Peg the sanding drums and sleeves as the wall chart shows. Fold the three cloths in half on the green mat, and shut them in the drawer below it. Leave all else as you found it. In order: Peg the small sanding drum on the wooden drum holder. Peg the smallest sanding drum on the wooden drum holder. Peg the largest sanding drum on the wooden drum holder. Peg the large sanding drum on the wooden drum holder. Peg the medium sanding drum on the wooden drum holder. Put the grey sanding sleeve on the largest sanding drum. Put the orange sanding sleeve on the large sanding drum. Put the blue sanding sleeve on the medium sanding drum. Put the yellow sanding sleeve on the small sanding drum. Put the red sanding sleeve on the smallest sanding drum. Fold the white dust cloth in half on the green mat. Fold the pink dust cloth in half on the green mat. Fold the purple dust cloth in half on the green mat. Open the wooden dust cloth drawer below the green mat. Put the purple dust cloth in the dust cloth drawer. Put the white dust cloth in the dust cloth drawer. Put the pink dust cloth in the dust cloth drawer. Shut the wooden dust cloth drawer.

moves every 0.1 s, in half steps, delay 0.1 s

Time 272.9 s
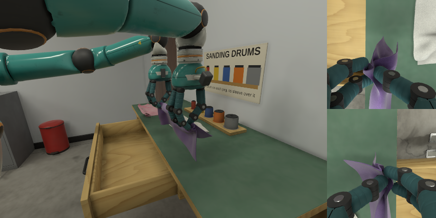C516 R519537343500600500406500466000t500500644i512511648m488520645e468484288 L499539396500600500594500534001t500498643i512476645m488485648e427495405

B498538501
B498538501
B498538500
B498538500
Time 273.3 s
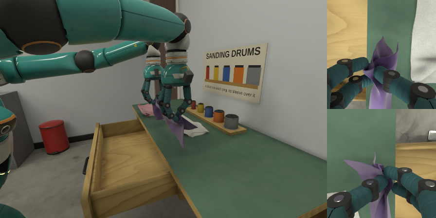C516 R512537359500600500406500466000t500500644i512511648m488520645e461484303 L492539412500600500594500534001t500498643i512476645m488485648e420495421

B498537500
B498536500
B498534500
B498532500
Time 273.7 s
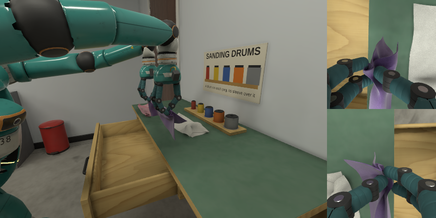C516 R506537373500600500406500466000t500500644i512511648m488520645e455484318 L486539427500600500594500534001t500498643i512476645m488485648e414495436

B498529500
B499526500
B499523500
B499520500
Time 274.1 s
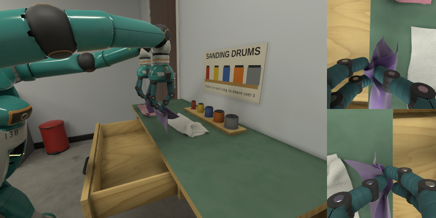C516 R501537385500600500406500466000t500500644i512511648m488520645e450484330 L481539438500600500594500534001t500498643i512476645m488485648e409495448

B499517500
B499513500
B499508500
B500504500
